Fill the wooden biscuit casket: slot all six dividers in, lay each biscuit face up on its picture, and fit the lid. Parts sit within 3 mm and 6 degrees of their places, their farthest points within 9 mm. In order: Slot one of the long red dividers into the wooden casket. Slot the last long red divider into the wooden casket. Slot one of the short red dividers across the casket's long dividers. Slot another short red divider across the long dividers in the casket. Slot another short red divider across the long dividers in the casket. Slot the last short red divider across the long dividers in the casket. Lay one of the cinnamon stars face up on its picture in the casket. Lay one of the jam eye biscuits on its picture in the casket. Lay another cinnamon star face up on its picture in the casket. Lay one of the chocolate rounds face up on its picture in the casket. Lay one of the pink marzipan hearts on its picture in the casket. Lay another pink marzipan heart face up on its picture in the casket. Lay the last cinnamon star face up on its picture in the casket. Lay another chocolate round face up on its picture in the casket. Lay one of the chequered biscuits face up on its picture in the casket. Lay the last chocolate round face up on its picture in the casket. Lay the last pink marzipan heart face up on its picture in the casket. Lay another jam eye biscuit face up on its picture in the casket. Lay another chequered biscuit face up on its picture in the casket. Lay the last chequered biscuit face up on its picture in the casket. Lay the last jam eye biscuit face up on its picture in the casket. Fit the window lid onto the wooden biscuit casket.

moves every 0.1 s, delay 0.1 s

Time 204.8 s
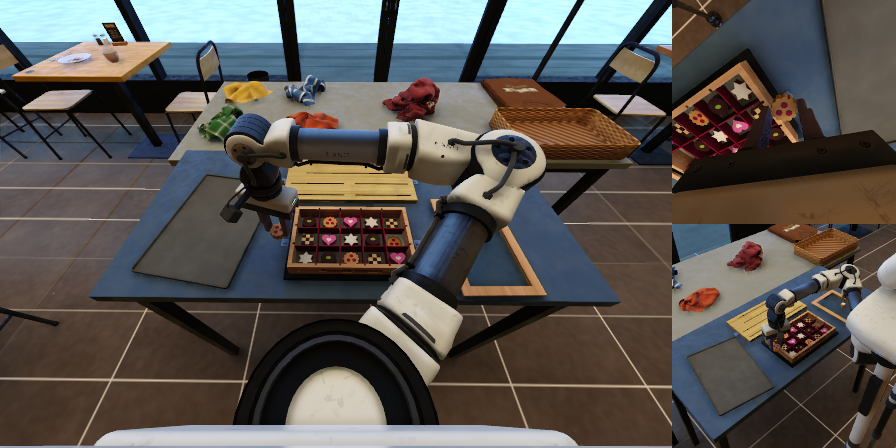C552 R469614334500600499406500534036e554557316 E500552

R559500502500511500500
R559500502500512499500
R559500503500512499500
R559500503500512499500
R560501503500511500500
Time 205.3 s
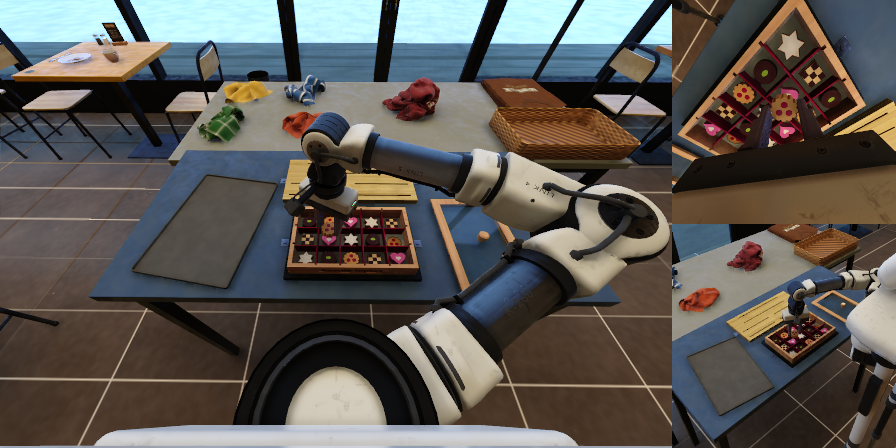C552 R502614334500600500416500554036e578561287 E500552

R560501503500511499500
R559501502500512499500
R557501502500512499500
R550504502500510500500
R541507502499508500500
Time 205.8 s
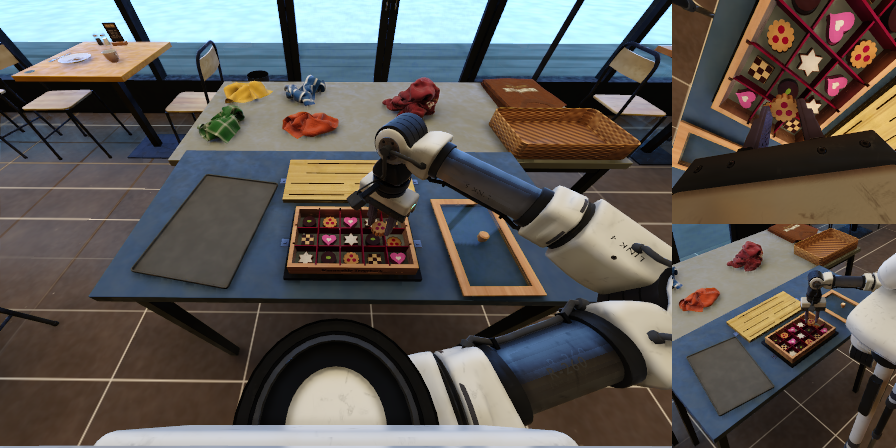C552 R528615335500600500427500568036e585564268 E500552

R525510501
R512511501500502499500
R503508501
hold
hold
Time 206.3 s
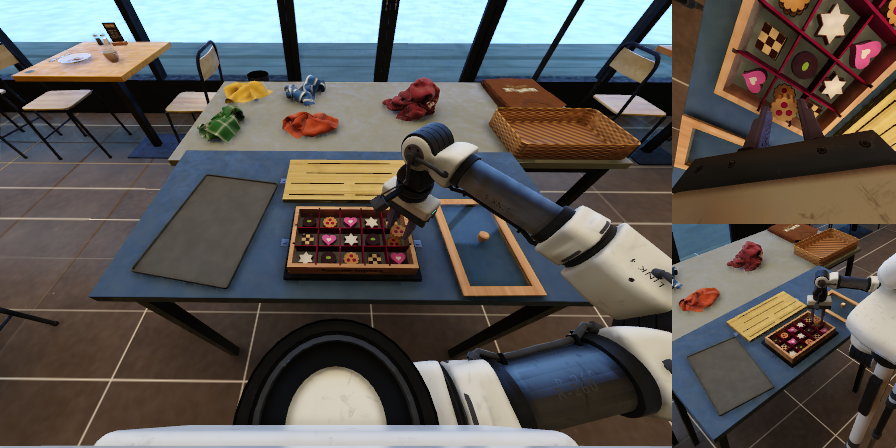C552 R537619335500600499431500572036e587567261 E500552

hold
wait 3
R499507500
R499513499
R499516499
R500514500
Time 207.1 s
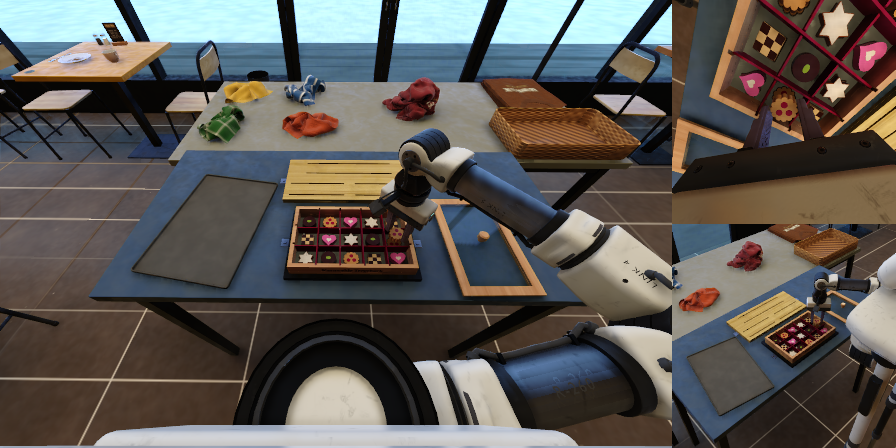C552 R537622335500600499431501572036e587568261 E500552

R501513500
R500511500
R500511500
hold
R500506500
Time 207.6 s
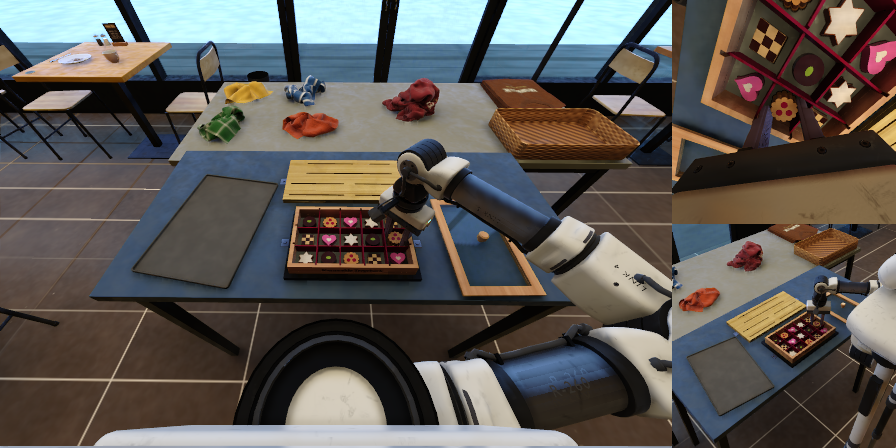C552 R537627335500600499431501572035e587571261 E500552

hold
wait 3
R500499500
hold
hold
hold
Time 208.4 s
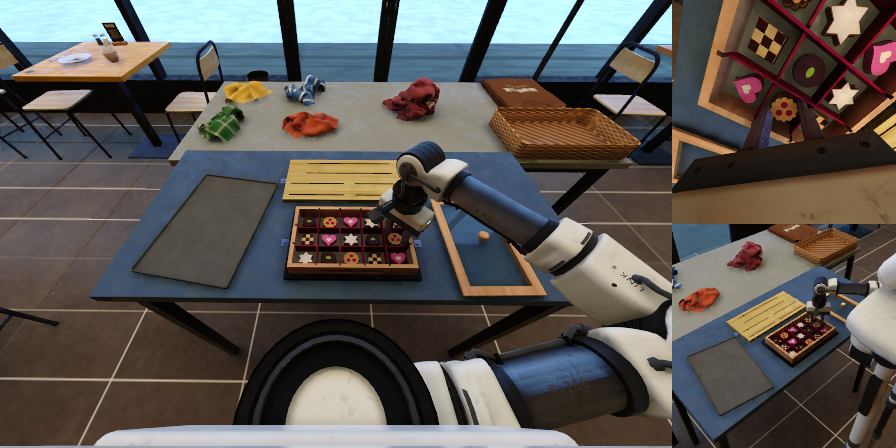C552 R537627335500600499431501572036e587571261 E500552

R500500500500500500503
hold
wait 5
R500500500500500500497
hold
R500492500
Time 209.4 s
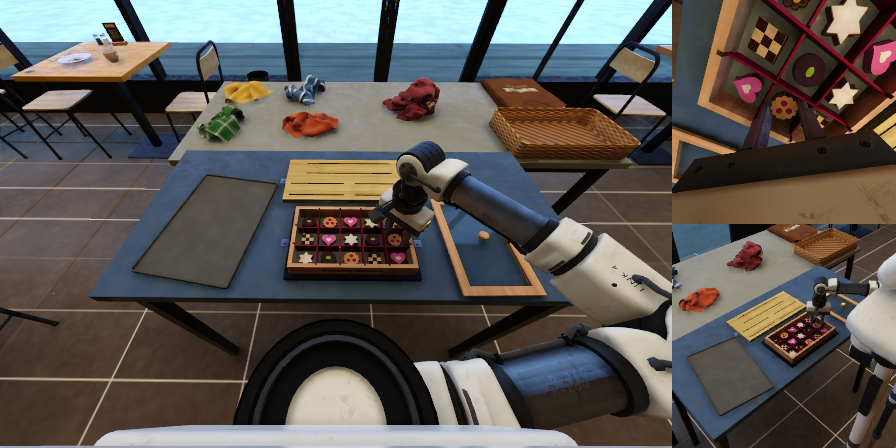C552 R537627335500600499431501572035e587571261 E500552

R500480500
R490471500500500500497
R472471500
R455478501500500500497
R445489501
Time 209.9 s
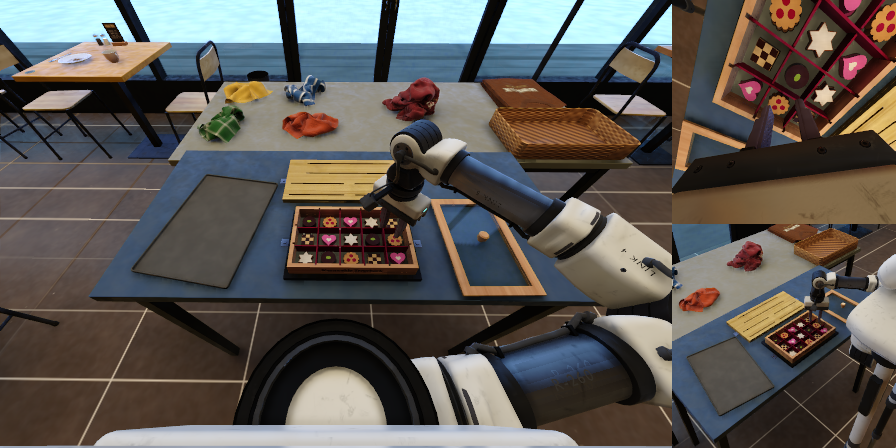C552 R530616335500600499431501572028e586565264 E500552

R442497501500500500497
R441501500
R446503500
R453506500
R467509501
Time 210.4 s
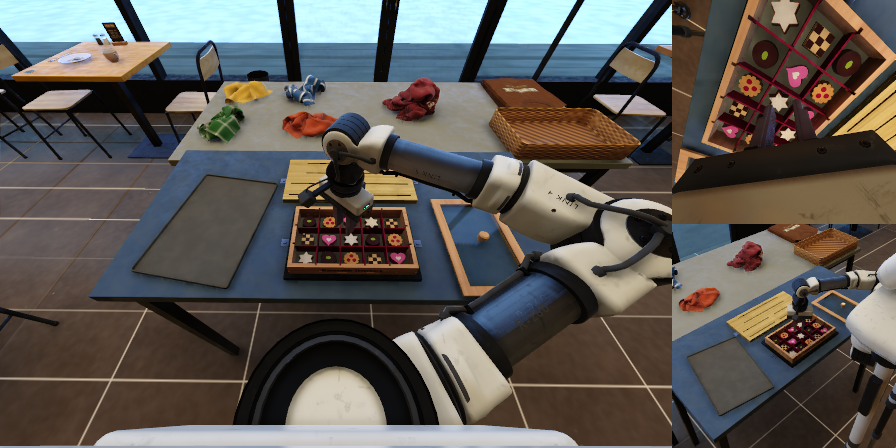C552 R502615336501600500431501572025e578559286 E500552

R483511501
R494510500500500501497
hold
hold
hold
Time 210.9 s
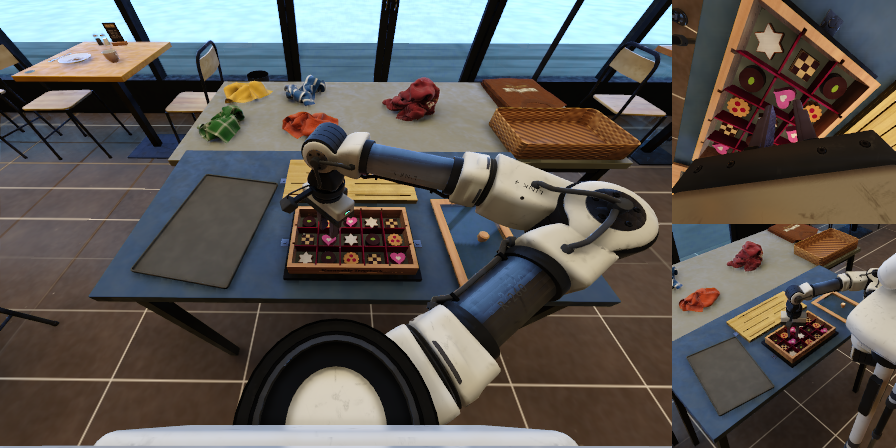C552 R495619337500600500431500572022e574560293 E500552

hold
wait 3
R500507500
R500513500
R500516500
R500515500
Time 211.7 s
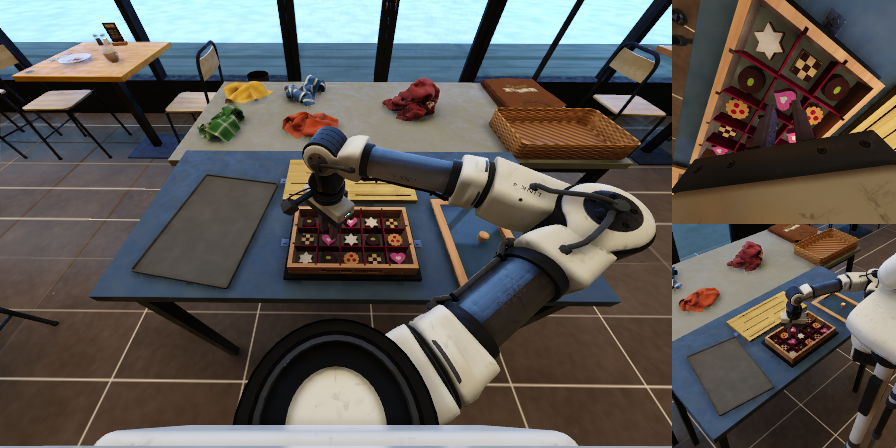C552 R495622337500600499431501572022e574562294 E500552

R500513500
R500510500
R500506501500499500500
R500502502500498500500
R500501503500497500500
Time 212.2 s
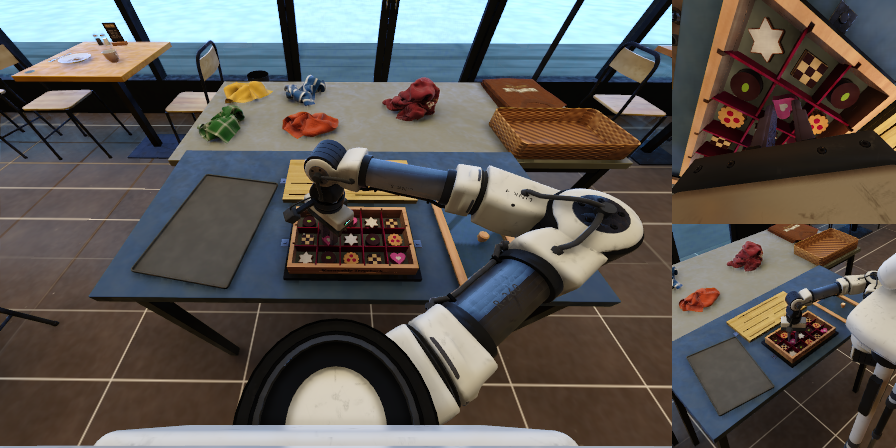C552 R495628337500600500430501572022e574564294 E500552

R501501503500497500500
R501500502
R500499501
R500498501
hold
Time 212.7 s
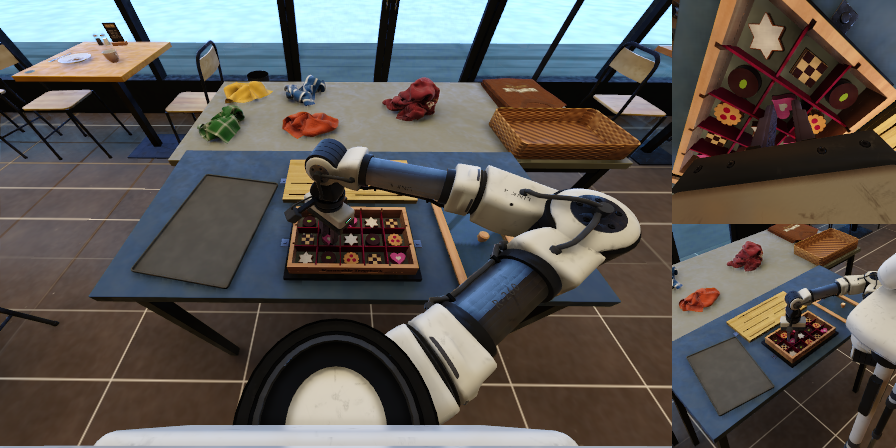C552 R496627338500600499428501570022e574564295 E500552

R500498500
R500499500
hold
hold
R500488500
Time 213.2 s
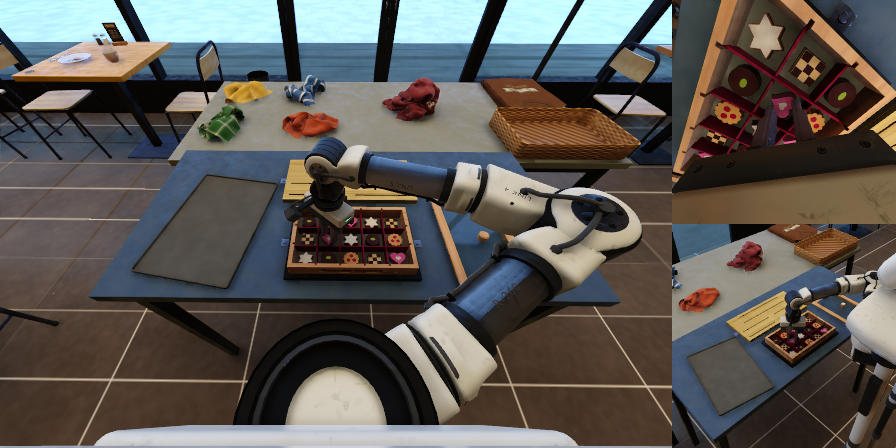C552 R496627338500600499428501570022e574564294 E500552

R503475500500500500512
R519470500500504500500
R536474500500509500500
R550484500500512500500
R555493501500513500500
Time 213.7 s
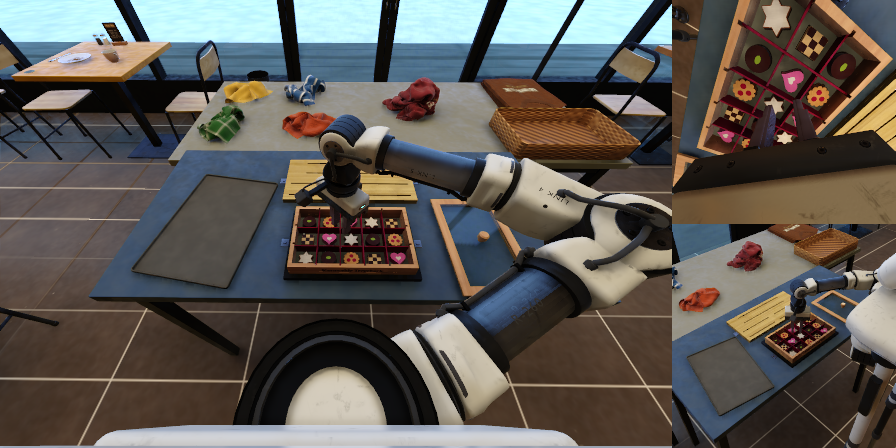C552 R505616338500600500434500575033e577560288 E500552

R557499500500513500500
R557500500500514500500
R557501500500514499500
R557501501500514499500
R557501500500513499500
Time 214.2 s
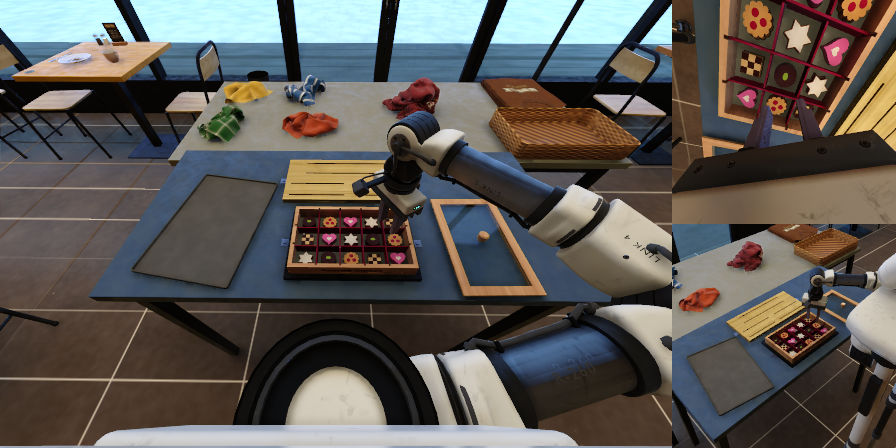C552 R533615337500600500453500588034e585561266 E500552

R557501500500513500500
R557501500500514500500
R557501500500514500500
R557500500500514499500
R556500500500513499500
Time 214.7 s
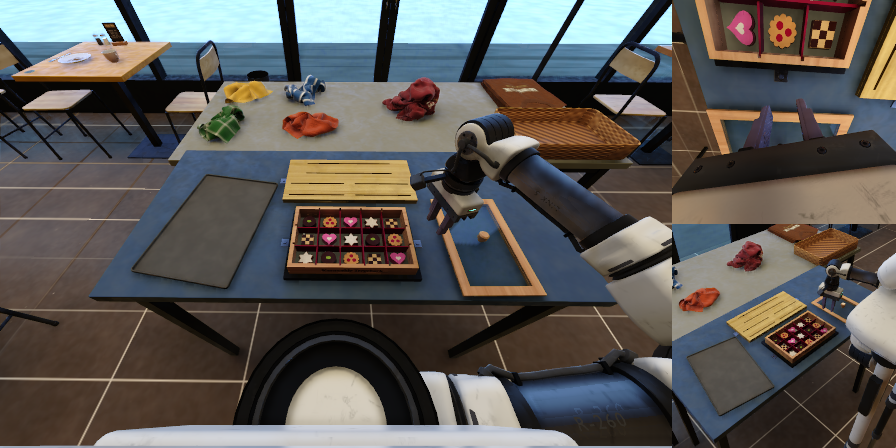C552 R562615337499600500476500597034e587563251 E500552

R556501500499513499500
R555503500499513500500
R548505500500512500500
R538507499500509499500
R522510500500505499500
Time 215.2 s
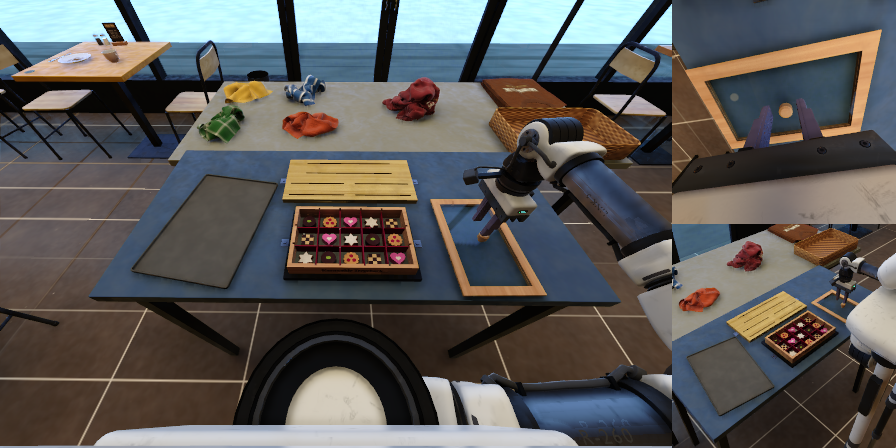C552 R590617336499600499499501600034e587565247 E500552

R510511500
R502508501
hold
hold
hold
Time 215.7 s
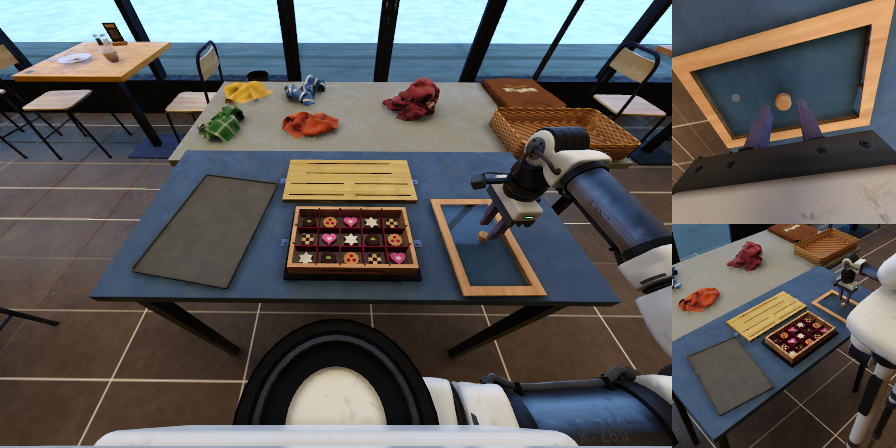C552 R592620336500600499500501600034e588566247 E500552

hold
R500509499500501500500
R500518499
R500520499
R500514500
R500508500
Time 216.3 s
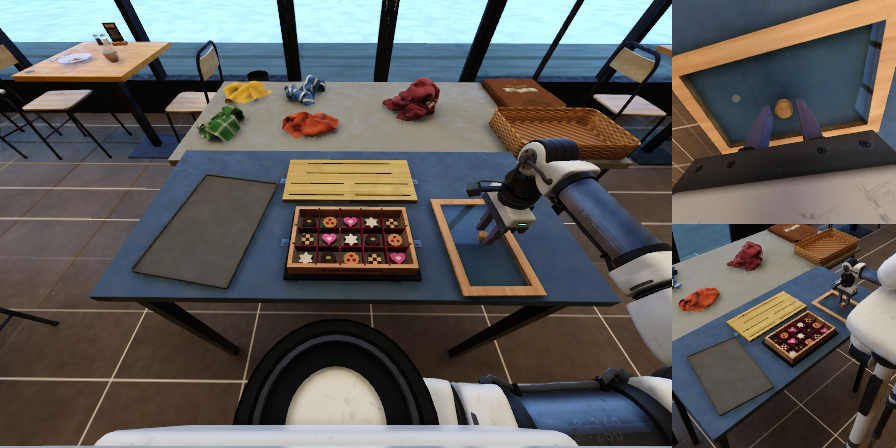C552 R592627336500600499501501600034e588569247 E500552

hold
hold
R500499500500500500466
hold
R500500500
hold
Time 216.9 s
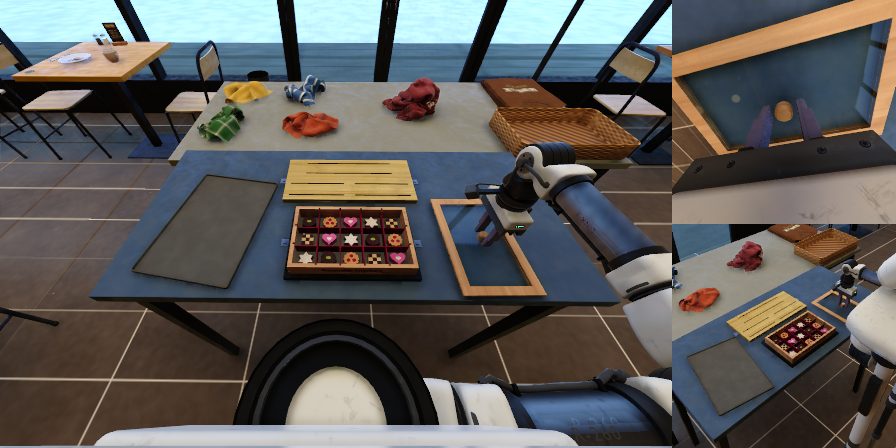C552 R592627336500600499501501600033e588570247 E500552

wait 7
R500501500
hold
hold
R500487500
R499473500
R498458500501499500500
R493455500500496500500
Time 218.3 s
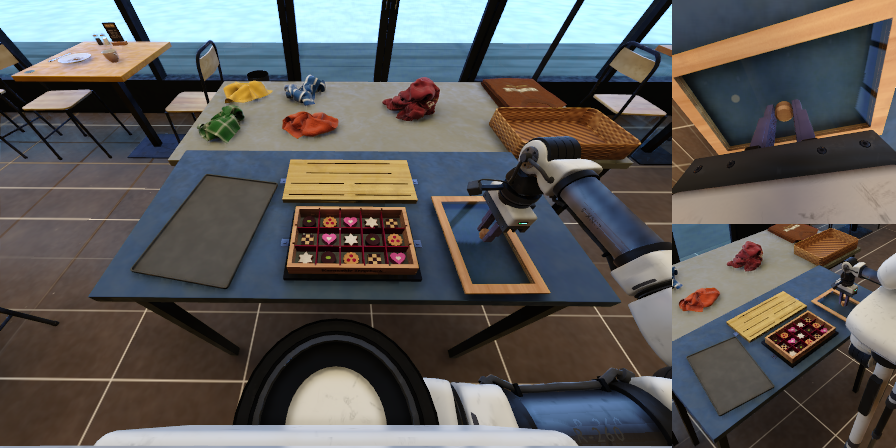C552 R592623336499600499501501600023e588567247 E500552

R476465500500487500500
R457479500500477500500
R444492499500470500500
R440497499500468500500
R438501499500467500500
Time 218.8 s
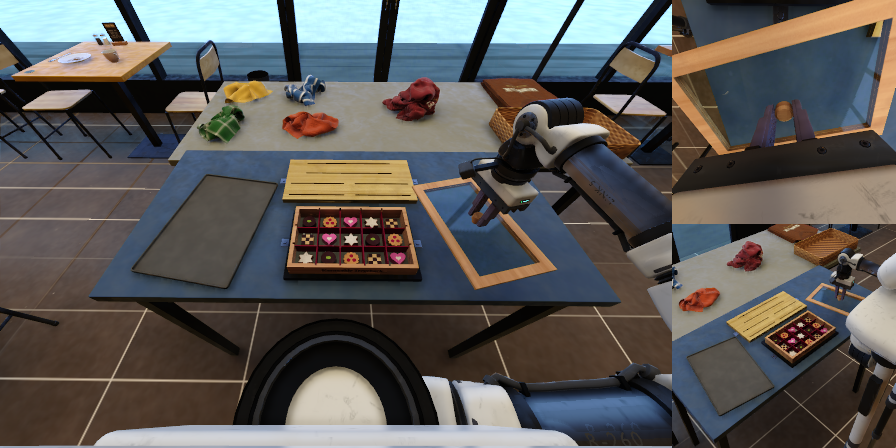C552 R578608336500600499473501596023e587561247 E500552

R437501499500467501500
R437501499500467501500
R438501499500468500500
R438501499500468500500
R438502499499467500500
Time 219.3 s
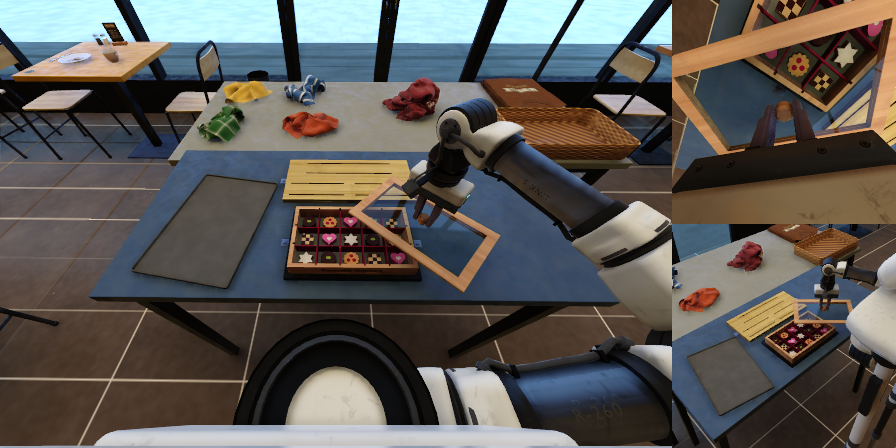C552 R546609336500600500425501566023e586562256 E500552

R439502499499467501500
R440502499500468501500
R446504499500472501500
R456507499500477500500
R473510500500485500500
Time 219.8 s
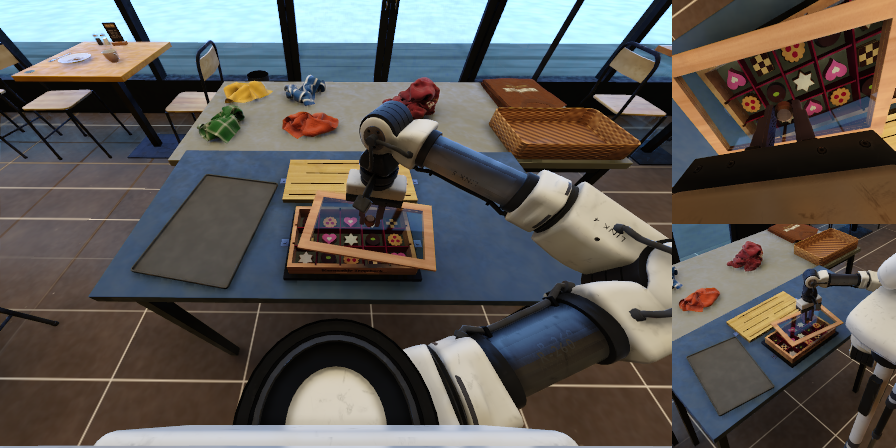C552 R514611336500600499401501512023e581563280 E500552

R487511500
R496507499500498501500
hold
hold
hold
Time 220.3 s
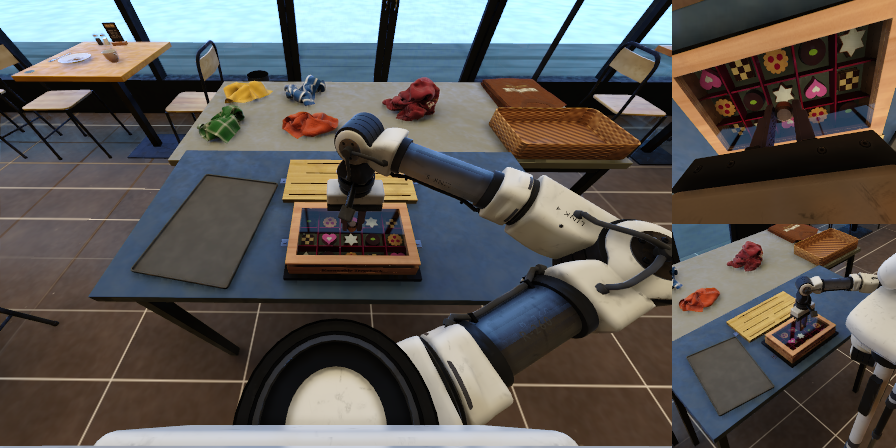C552 R509615336500600499400500502023e580565282 E500552

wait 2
R501502501
R501505501500501500500
R501505501
R501503500
R500501500
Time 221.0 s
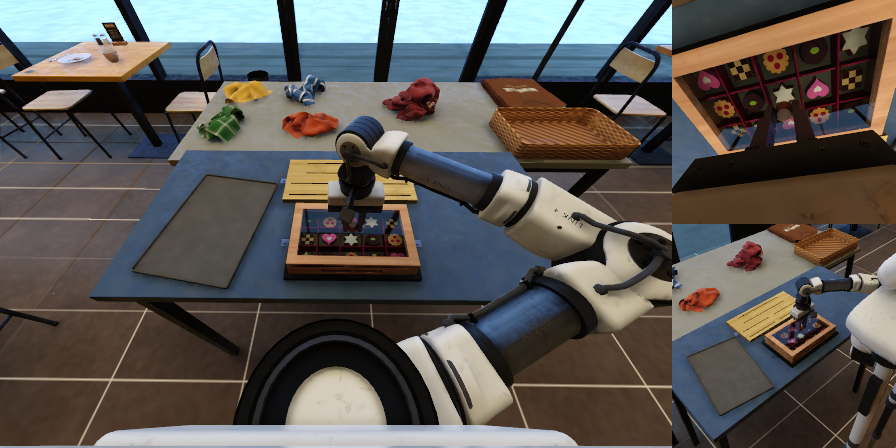C552 R509617336500600499400500503023e581565282 E500552

R499500500
hold
R500500499
hold
R501500499
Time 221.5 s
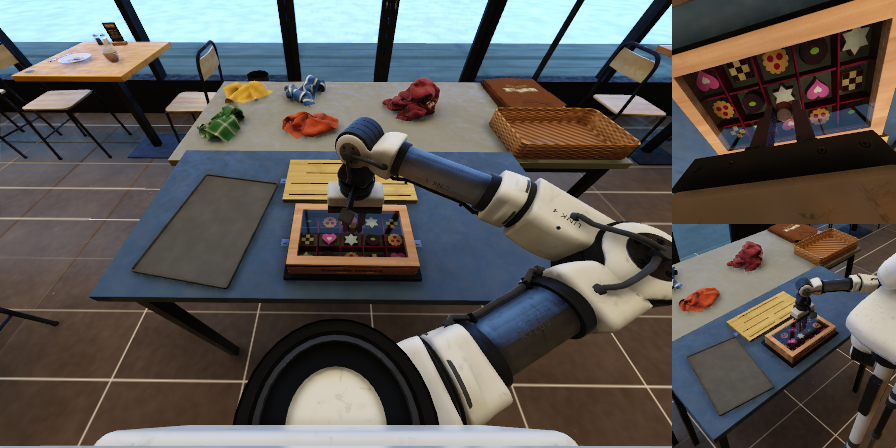C552 R509617336500600499400500503023e581566282 E500552

hold
R500501500
R500504501
R500507500
R500505500
hold
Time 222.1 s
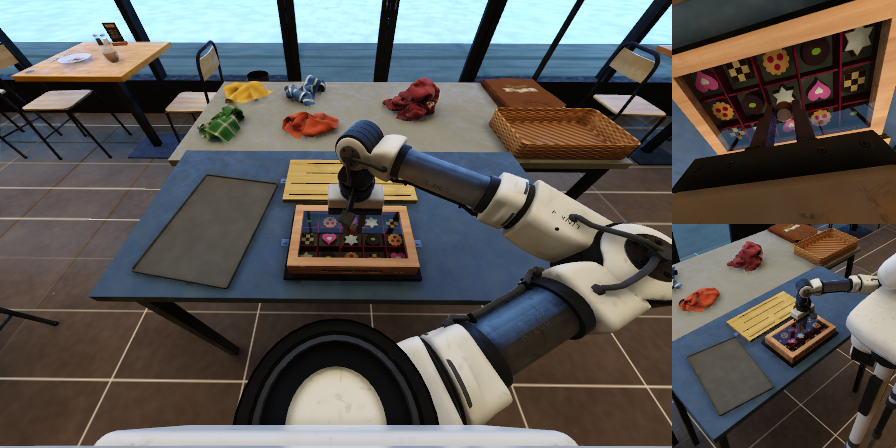C552 R510618336500600499400500503023e581566282 E500552

R500505500500500500500
hold
hold
R500505500500500500517
hold
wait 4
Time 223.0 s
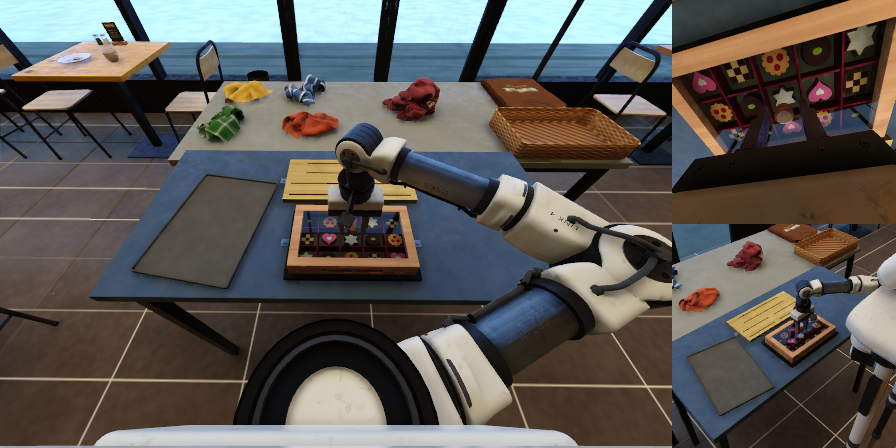C552 R509620336500600499400500503040e581567282 E500552

R500493500
R500480500
R500465503
R500453509
R500451516
